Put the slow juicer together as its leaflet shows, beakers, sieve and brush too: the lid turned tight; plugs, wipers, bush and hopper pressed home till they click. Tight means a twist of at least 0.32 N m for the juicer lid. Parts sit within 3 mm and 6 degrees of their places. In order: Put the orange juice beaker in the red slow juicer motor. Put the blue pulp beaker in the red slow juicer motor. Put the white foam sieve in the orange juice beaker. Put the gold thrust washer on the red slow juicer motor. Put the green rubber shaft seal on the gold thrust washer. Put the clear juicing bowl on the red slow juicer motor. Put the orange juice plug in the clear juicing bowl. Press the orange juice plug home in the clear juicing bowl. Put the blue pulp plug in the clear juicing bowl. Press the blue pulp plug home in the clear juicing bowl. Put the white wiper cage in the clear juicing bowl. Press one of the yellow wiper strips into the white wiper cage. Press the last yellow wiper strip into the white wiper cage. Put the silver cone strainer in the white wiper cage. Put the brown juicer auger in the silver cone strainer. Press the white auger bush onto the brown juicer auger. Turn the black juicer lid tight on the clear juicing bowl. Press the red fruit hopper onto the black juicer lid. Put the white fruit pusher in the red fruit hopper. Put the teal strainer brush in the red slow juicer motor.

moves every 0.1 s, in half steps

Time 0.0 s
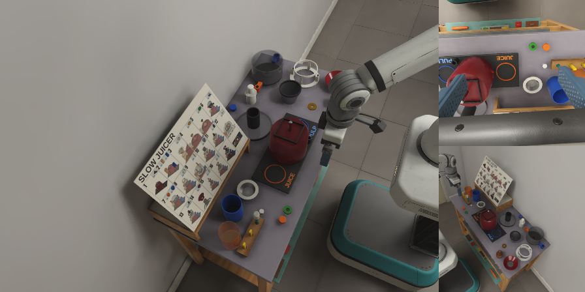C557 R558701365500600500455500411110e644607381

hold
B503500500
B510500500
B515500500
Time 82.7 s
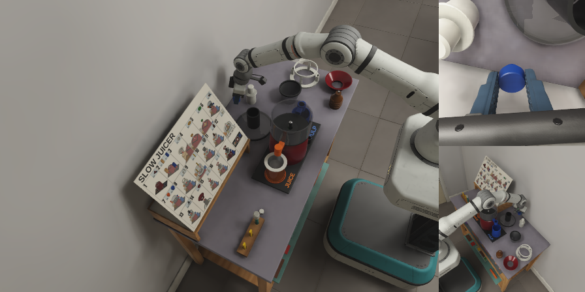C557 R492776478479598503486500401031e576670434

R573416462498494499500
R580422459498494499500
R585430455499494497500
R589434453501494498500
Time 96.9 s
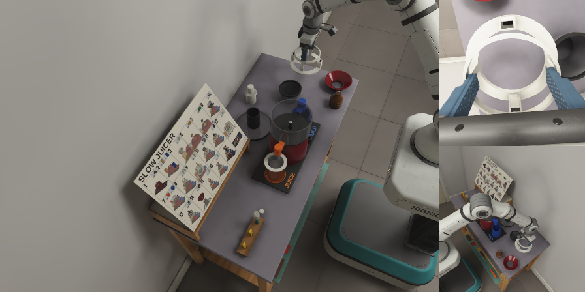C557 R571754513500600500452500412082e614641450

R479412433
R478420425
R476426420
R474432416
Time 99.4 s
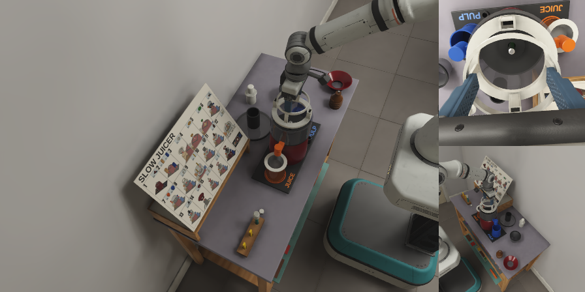C557 R541718421500600500452500412082e619613397

hold
hold
R501510498500502500500
R503520499
R503524499
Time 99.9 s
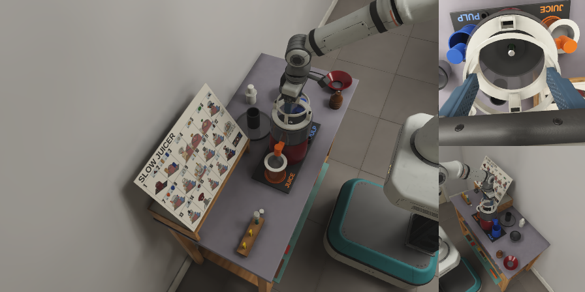C557 R541721420500600500451500413082e619614398

R500520500
R500522500
R500528500
R500540500
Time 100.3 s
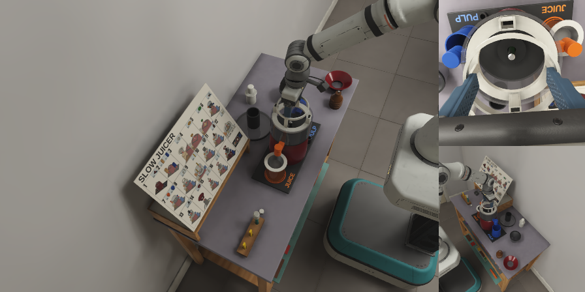C557 R541726420500600500451500413082e616615398

R500546500
R500550500
R500550500
R500546500
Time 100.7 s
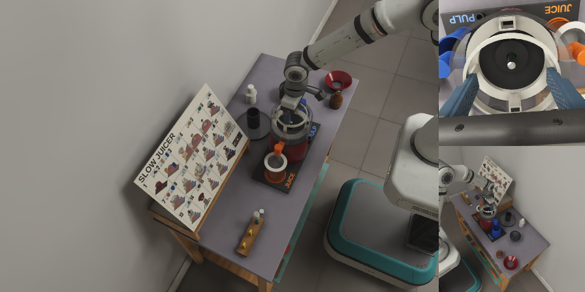C557 R541737420500600500451500413082e611618400

R501542498
R500532500
R502522501
R500510500
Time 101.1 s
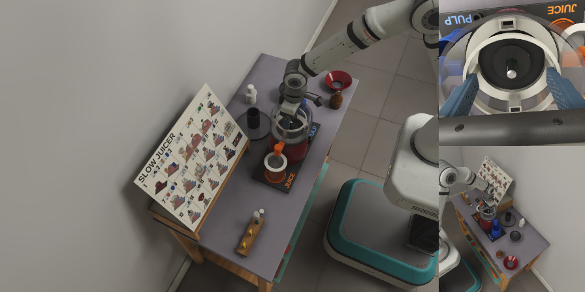C557 R541743420500600500451500413081e607620401

hold
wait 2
R500502500500500500490
R500502500500500500490
R500502500500500500490
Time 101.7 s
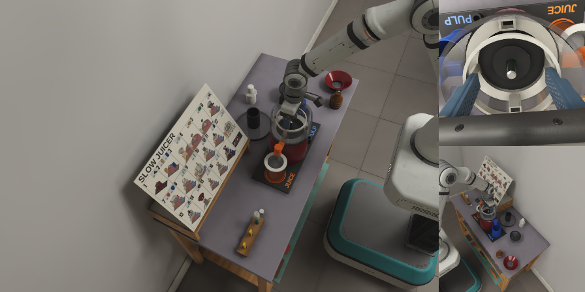C557 R541743420500600500451500413074e607620401

R500500500500500500490
hold
hold
hold
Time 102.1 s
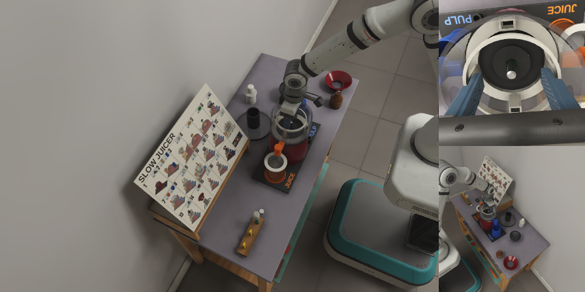C557 R541743420500600500451500413069e607620401

hold
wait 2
R500482500
R500464500
R501450498
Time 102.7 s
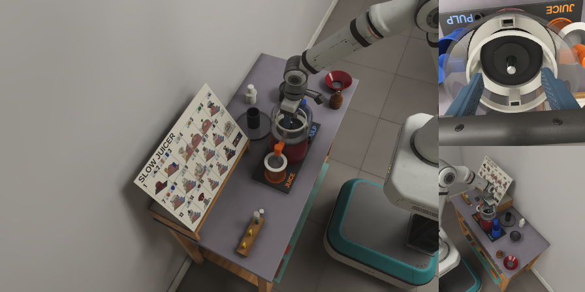C557 R541739420500600500451500413069e609619401

R499448494
R486452474
R474460449500500500460
R461474421500500500460
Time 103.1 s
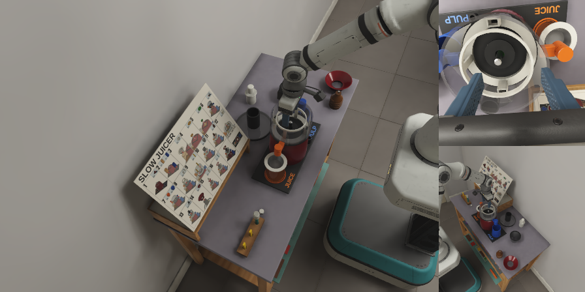C557 R538729413500600500451500413067e613616397

R454488407500500500460
R449502399500500500465
R448508398
R449514399
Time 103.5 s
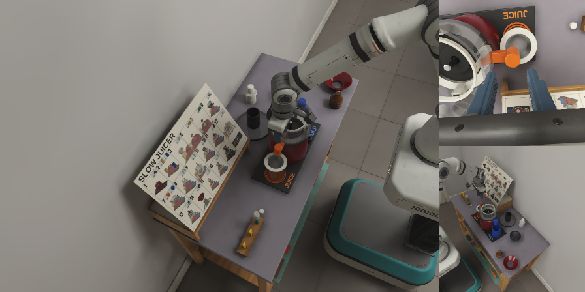C557 R527729393500600501451501413031e607619390

R449520399
R451526400
R451530400
R450532402
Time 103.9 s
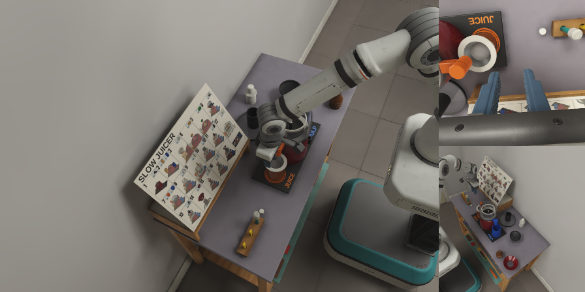C557 R517735372501600501451501413028e597625382

R451538403
R452544406
R453550409
R455556412
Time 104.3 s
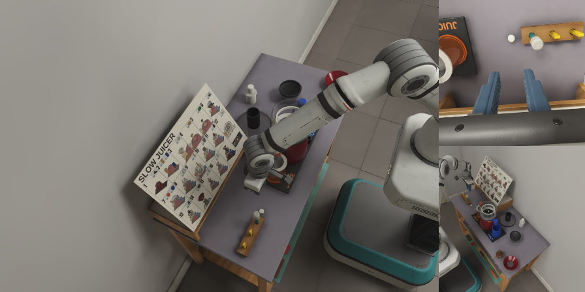C557 R508743355501600501451501413028e587635372

R458562415
R461572421
R464580431
R472588445
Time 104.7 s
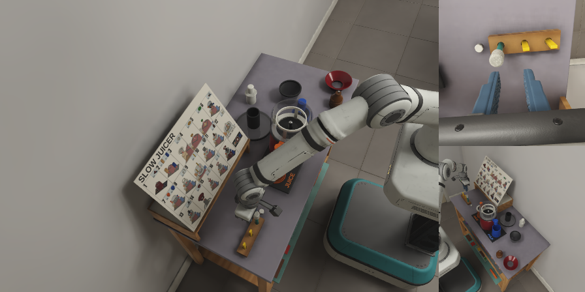C557 R500757339501600501451501413028e577650362

R479588460
R488574478
R495554489
R498526499
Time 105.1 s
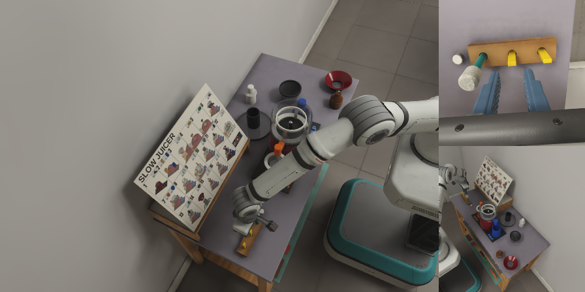C557 R498773334501600501451501413028e571661358

R500508500
hold
hold
hold
R500510500
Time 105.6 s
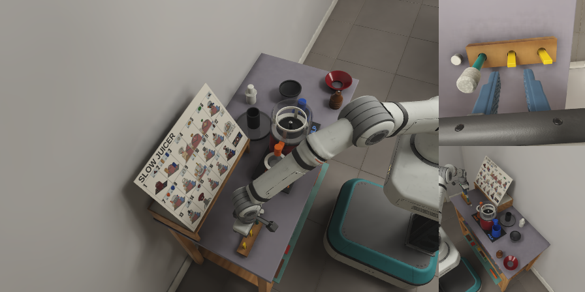C557 R497774333500600500451500413028e571662358

R500522500500498500500
R500532500
R498532499
R500530500
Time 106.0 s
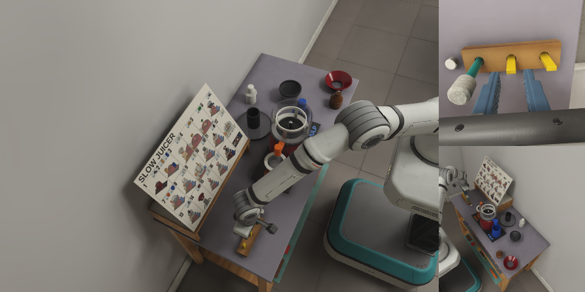C557 R497780333500600500452500412028e569665358

R500526500
R500514500
hold
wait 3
R500500500500500500472
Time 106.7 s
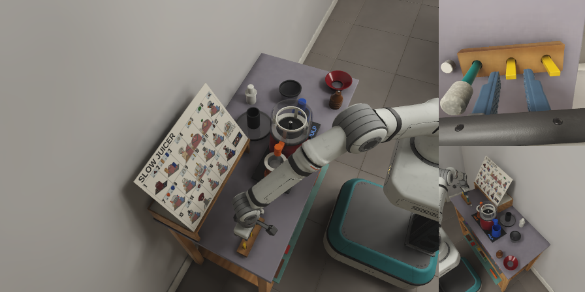C557 R497783333500600500452500412028e568668357

hold
hold
hold
hold
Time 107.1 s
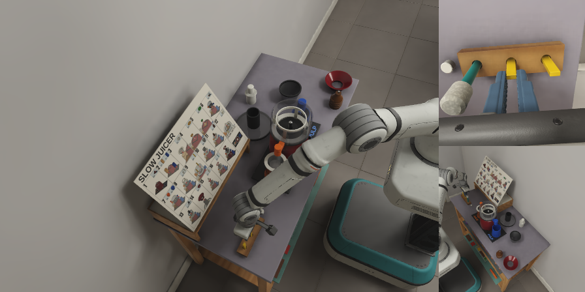C557 R497783333500600500452500412011e568668357

hold
R500490500
R500472500
R502450501
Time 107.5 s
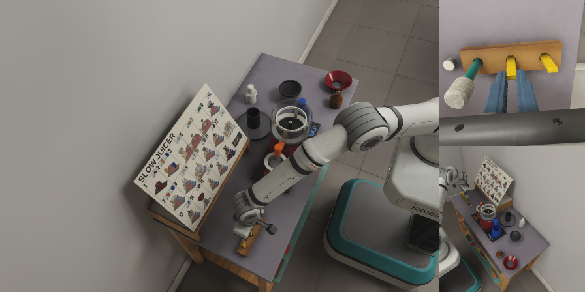C557 R497779333500600500452500412011e569666357

R503436502
R506420506
R508402513
R516390523
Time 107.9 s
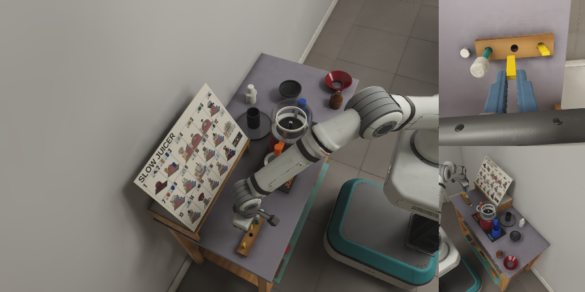C557 R499762335500600500452500412011e574656360

R526390534
R532396545
R538404554
R545412563
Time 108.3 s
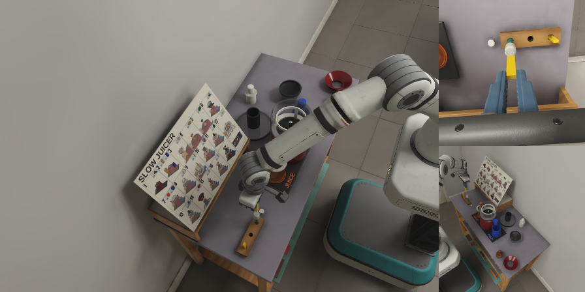C557 R505741345500600500452500412011e584640366

R550420569
R555428577
R557436581
R558444586501502498500
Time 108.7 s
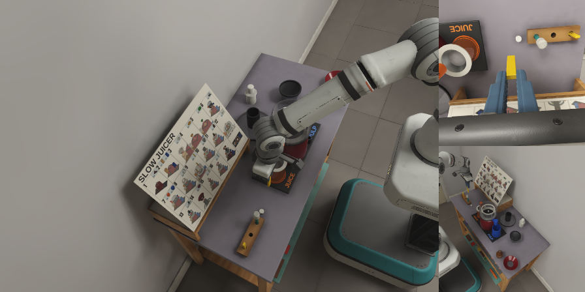C557 R516727361500600500452500412011e597626375

R561452589
R563458590
R565462591
R564468592
